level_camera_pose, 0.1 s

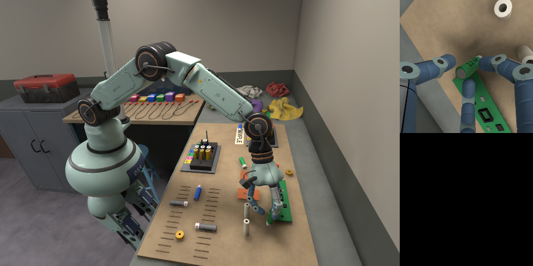R 156 529 441, 10 91 -40, -21 41 89, 32, tips 0 -24 147, 19 15 145, -19 15 146. Base. Camera 1455, -5 50 87, 100 9 0
R539632360510591460479541589032t500500500i500500500m500500500 B500500500

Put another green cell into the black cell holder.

R539632360504599486477515596026t500502500i500497501m502495500
